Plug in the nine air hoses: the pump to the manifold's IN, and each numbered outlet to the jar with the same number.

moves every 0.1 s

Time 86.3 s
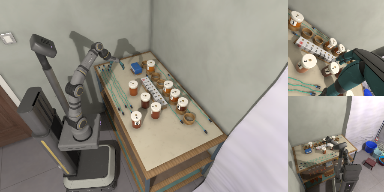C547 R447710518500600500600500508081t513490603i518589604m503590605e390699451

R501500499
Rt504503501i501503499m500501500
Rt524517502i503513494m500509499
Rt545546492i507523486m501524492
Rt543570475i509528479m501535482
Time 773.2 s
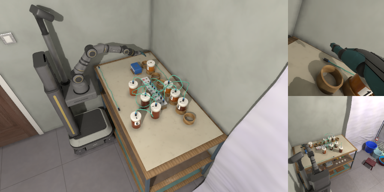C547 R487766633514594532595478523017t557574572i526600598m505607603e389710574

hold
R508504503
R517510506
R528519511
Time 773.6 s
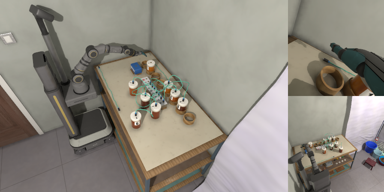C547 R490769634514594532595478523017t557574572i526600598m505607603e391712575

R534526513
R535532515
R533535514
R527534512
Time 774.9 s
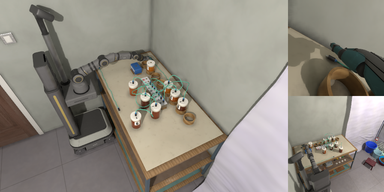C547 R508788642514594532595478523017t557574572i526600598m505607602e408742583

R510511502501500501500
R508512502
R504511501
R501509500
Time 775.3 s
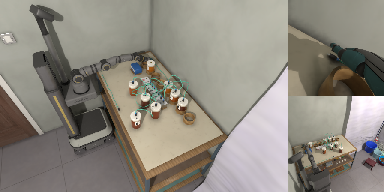C547 R510792643513594533595479523017t557574572i526600598m505607602e410754584

R500506499
R500505499
Rm500499501
R500502500
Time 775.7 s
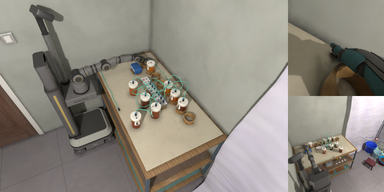C547 R510794643514593533595478522018t557574572i526601597m505608602e410754584

hold
hold
hold
R498502501498500499500
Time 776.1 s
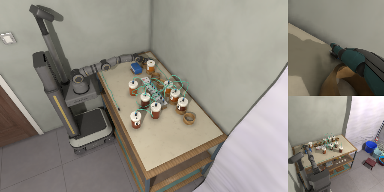C547 R511794643514593533595478522018t557574572i526601597m505608603e410754584

R497503502495499498500m499498501
R496503503491498496500
R495504505489496495500
R492503508492493496500i499499500
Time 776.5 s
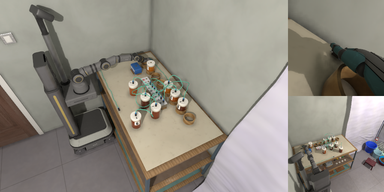C547 R510794644518595526594475526019t557574572i526601597m503609602e409752586

R488503512497492499500i499498500m502496502
R488501514504498502500
R489500516508506504500i500499500m503495502
R490502518508512501500m502495503
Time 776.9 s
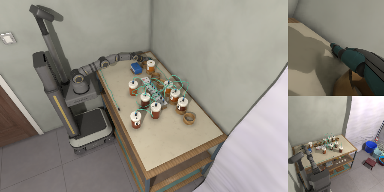C547 R506795648518595527593475528018t557574572i525599597m504608602e407748587

R489504520505512497500m502495503
R490506516498506492500i501500500
R491506512492498489500m503494503
R489506512490491490500i500501500m503493503
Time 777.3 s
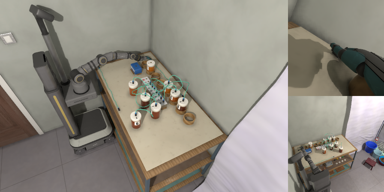C547 R504796654527593526593468519018t557574572i526600597m504609602e402745594

R484505516492487493500
R479503522496489497500m502493503
R476502526498492499500i500500501
R476501528
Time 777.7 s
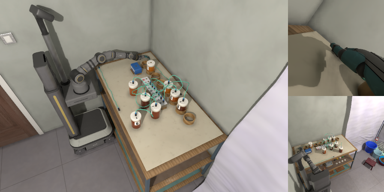C547 R498797660531592524587463532018t557574572i525601597m504608602e398742597

R479501525
R483501520i500499500m502493503
R487501515
R492501509
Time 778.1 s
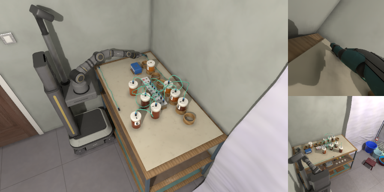C547 R492797667531592524587463533017t557574572i525600598m505607603e394742601

hold
Rm502494503
hold
hold
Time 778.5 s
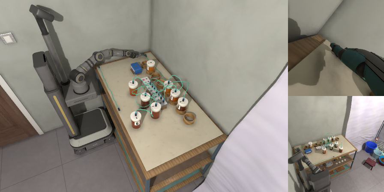C547 R491797668531592524587463533017t557574572i525600597m505607603e393743602

R499492500500500502500i502509494m502505498
R500484499501501503500i503516488m503513492
R501479495504502506500i503518486m503521484
R503483491507504509500i502515486m499521481
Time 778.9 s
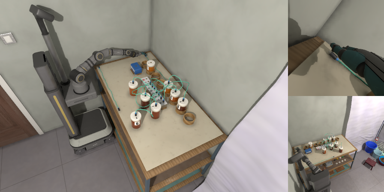C547 R491793668528593525588465532030t557574572i528614587m507618596e394740601

R502490490509504510500
R502496491508504509500i500504495
R501499493507503507500
R501500495505503505500
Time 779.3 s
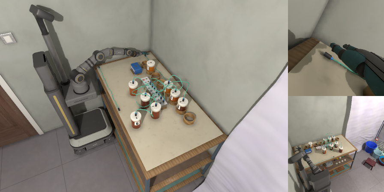C547 R491791666519593533593472524041t557574572i529622579m505632582e396737597

hold
hold
R500500499
hold
hold
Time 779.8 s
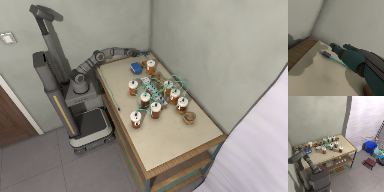C547 R491791665518592535594474522041t557574572i529623578m505632582e397737596

R501510500
R502520500
R503528500
R502526500
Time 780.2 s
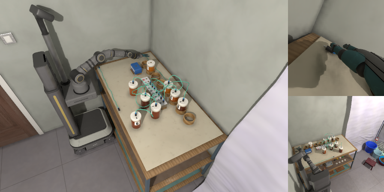C547 R492797665518592534594474522041t557574572i529623578m505632582e397740597

R501519499
R501512499
R500507499
R500505499
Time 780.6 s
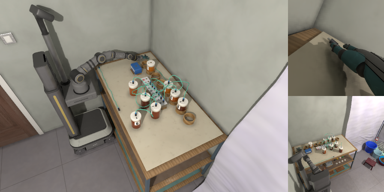C547 R492802665518592535594473522041t557574572i529623578m505632582e398743598

R500503500m499500500
hold
hold
hold
R497501498
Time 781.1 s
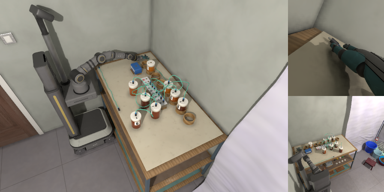C547 R492802665519592535594473522041t557574572i529623578m505633581e398744598

R493500497m499498502
R486500495
R480500494
R474500492
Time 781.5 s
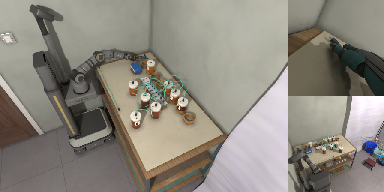C547 R488803664518592535594473522041t557574572i529623578m505632581e395738598

R470500491m499498503
R469499488
R469500487
R469500486
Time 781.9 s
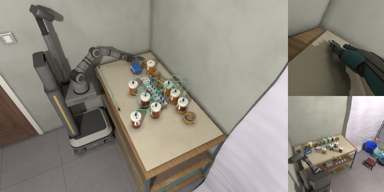C547 R477803660519592535594473522041t557574572i529623578m504632581e388729599

R469500485
R469500485
R470500485m500497503
R473500486
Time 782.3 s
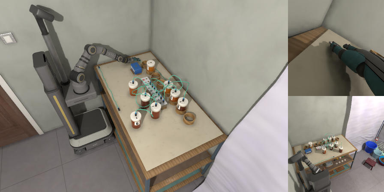C547 R467802655519592535594473522041t557574572i529623578m504632581e380721598

R476500488m500498503
R481500490m500498503
R485500493
R491501495m500497504
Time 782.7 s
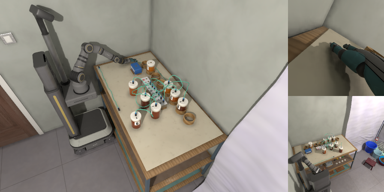C547 R459802652518592535594473522041t557574572i529623578m505632581e375717597

hold
hold
hold
hold
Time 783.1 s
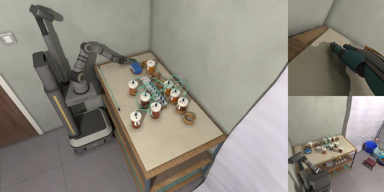C547 R458803651518592535594473522041t557574572i529623578m505633581e374717597

Rm499496505
hold
hold
R493500496m499496505
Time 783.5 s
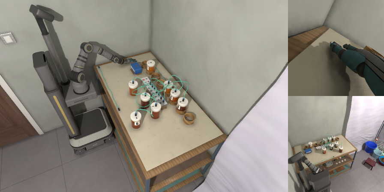C547 R458802651518592535594473522041t558574572i529623578m505632581e374717597

R486500493
R479500490
R476500488m498496505
R479501489
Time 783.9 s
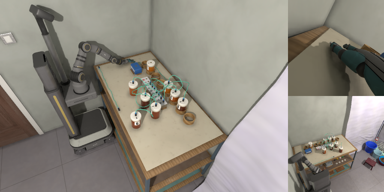C547 R452802649518592535594473522041t558574572i529623578m505632582e370714596

R484501491
R491501495
hold
hold
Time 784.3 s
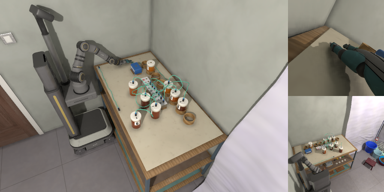C547 R448802646518592535594473522041t558574572i529623578m505632582e367712595

hold
hold
hold
hold
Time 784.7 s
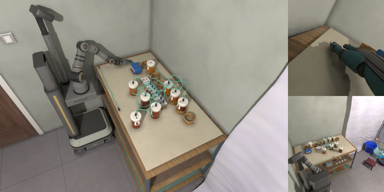C547 R448802646518592535594473522041t558574572i529623578m505632582e367712595

R497500498m499496505
R492500496
R485500492
R479501490
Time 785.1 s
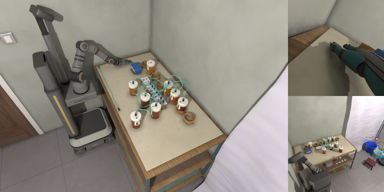C547 R446802645518592535594473522041t558574572i529623578m505632582e366711594

R473501487
R470500485e479490492
R467500483
R466500483
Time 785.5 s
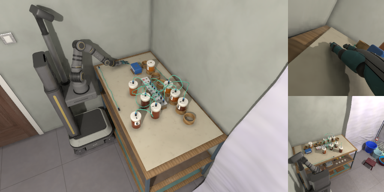C547 R436802641518592535594473522041t558574572i529623578m505632582e359707592

R466501483
R467501484
R469501485m498497504
R472501486
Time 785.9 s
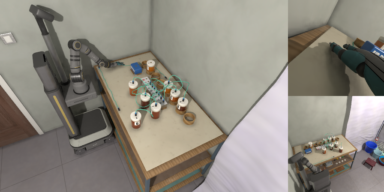C547 R425802635519592535594473522041t558574572i529623578m505632582e353704586

R478501489
R484500491
R492497495
R498492498
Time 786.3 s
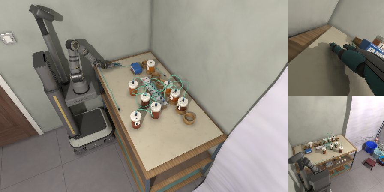C547 R418802632518592535594473522041t558574572i529623578m505632582e351702582

R505482501
R509473502
R514465502500500500500m501501498
R516462502m501503496
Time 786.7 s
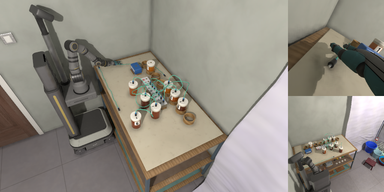C547 R420794632518592534594473522039t558574572i529623578m503629586e352698574

R515465502
R512472501m501502497
R507484500m501501499
hold
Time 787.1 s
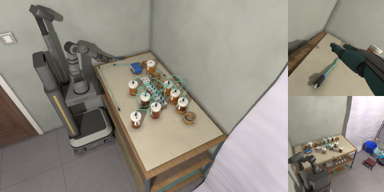C547 R425784633518592534594474522041t558574572i529623578m505632582e356696563

hold
hold
R501499500
R501496500e499497501
R501490500e499491501
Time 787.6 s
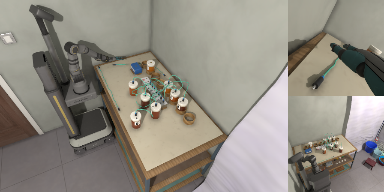C547 R425784633518592534594473522041t558574572i529623578m505632582e357696562

R500483500e499483501
R500476499e502477497
R500470499e508474490
R501467499e510473486
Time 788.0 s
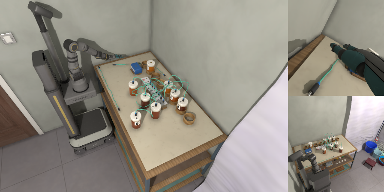C547 R425776633518592534594473522041t558574572i529623578m505632582e357689561

R501469499e507474490
R501472500e503474495
R500475500e499475502
R500475500e499474502
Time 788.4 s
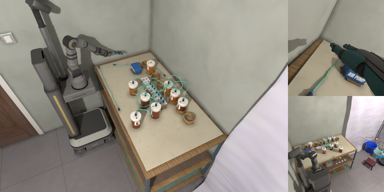C547 R425766633518592534594473522041t558574572i529623578m505632582e359680559

R501474499e501474499
R501474499e500474501
R501474499e500474500
R501474500e500474500
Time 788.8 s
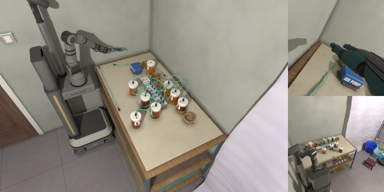C547 R425757633518592534594473522041t558574572i529623578m505632582e359671559

R500474500e501475499
R501474500e500475499
R500475499e499475501
R501478499e494474508
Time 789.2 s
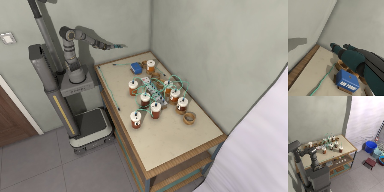C547 R425748633518592534594473522041t558574572i529623578m505632582e359662559

R500483500e489476516
R501490500e490485514
hold
hold
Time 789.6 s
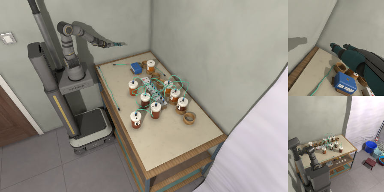C547 R425744633518592534594473522041t558574572i529623578m505632582e356656563

hold
hold
hold
Rt503495504i498498504m500496504
Rt504473518i493489513m499473520
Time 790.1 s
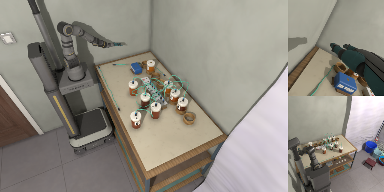C547 R425744633518592534594473522041t558573573i528622579m505631583e356656563

Rt488445530i487477521m498430518
Rt464429528i487471521m500412486
Rt458440516i491476514m501431464
Rt464461503m502469462
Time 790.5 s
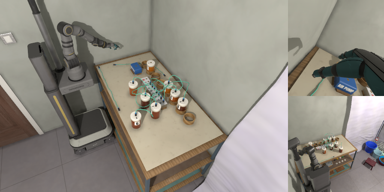C547 R425744633518592534594473522048t534509606i514595601m504543583e356656563

Rt480481497
Rm500499493
Rt495496499m500500497
hold
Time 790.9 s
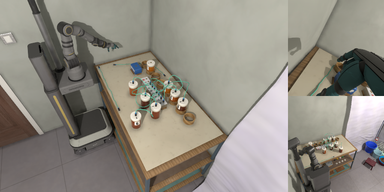C547 R425744633518592534594473522061t514490603i513589604m505537563e356656563

hold
hold
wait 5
R502502507502496501500t500509502i500491502
R503505515503492502500t500514502i500485502
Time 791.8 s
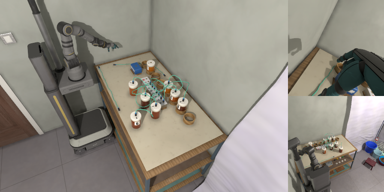C547 R425744634517592536593473524056t513493604i513585605m505537563e356656563

R503509522503488503500t500516501i500484501
R503512525504486504500t500512500i500488500
R503513526505484505500t499509500i499490500
R503514528506482506500t499511500i499488500
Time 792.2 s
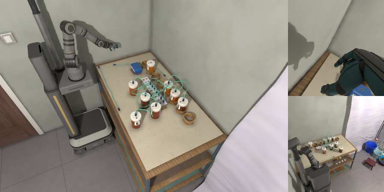C547 R426748643507591542589476538032t513508605i513569606m505537563e357658573

R501514528506480506500t500512500i500488500
R499515527506479507500i500495500
R498515524506479507500t500498500i500498500
R498515520506479508500t501508498i501487497m500500499
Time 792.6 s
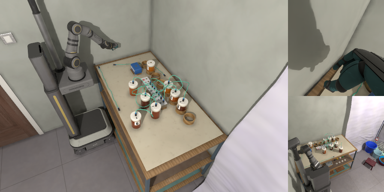C547 R425754653489588547579480557021t513516605i513561606m505537562e368662578

R498515516505479508500t500501500i500497500m501500500
R498515512505479508500t501508499i501493499
R497515508504479508500t501520494i502484494m500500498e525519515
R496515503504479508500t500501500i500503500m499500500e523520515
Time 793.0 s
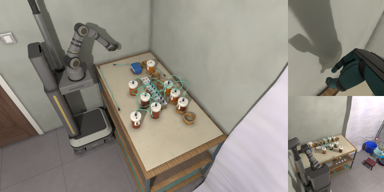C547 R423759657469583546565483574000t514529602i514546602m506537561e378668583

R495515498503479508500
R495516494502479509500m500500501
R496516490502479509500i499506501
R498516487501480509500
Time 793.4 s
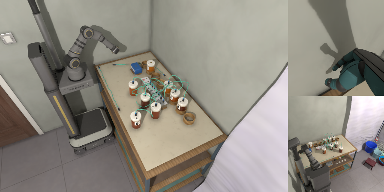C547 R421764655450578537546487588014t513521604i513558605m505537562e386675587

R500516484501480509500
R503516482500480509500
R505516478500480509500
R507516475499480509500
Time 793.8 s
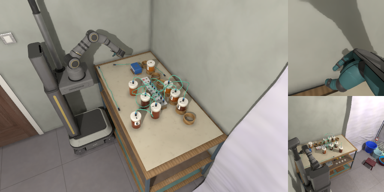C547 R421770648435572524524490596014t513521604i513558605m505537562e394685589

R507515473499481508500
R508514474499483507500
R507511478499487506500
R506508483499490504500
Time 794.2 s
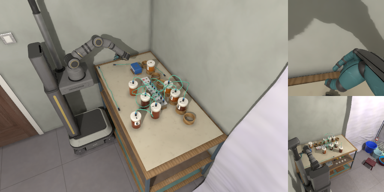C547 R423774639426566509506493600014t513521604i513558605m505537562e402696589

R503505489499494503500
hold
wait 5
R501499500
hold
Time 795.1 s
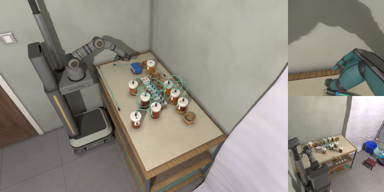C547 R424775637424565506502494600014t513521604i513558605m505537562e403699589

hold
hold
R499511499500496500500
R499524499500493500500
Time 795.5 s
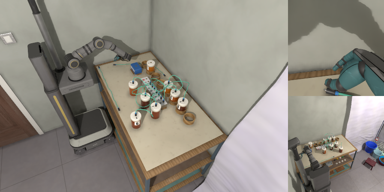C547 R424777637424565504500494600014t513521604i513558605m505537562e403700589

R498535499500492500500
R499537499500493500500
R499531499500495499500
R499523499
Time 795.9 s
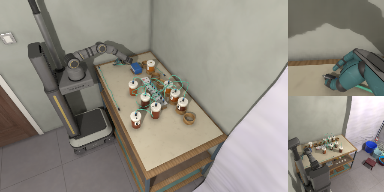C547 R423789637424565498492494599014t513521604i513558605m505537562e406712590

R500515500
R500510500
Rt499500500
Rt497502500i500499500
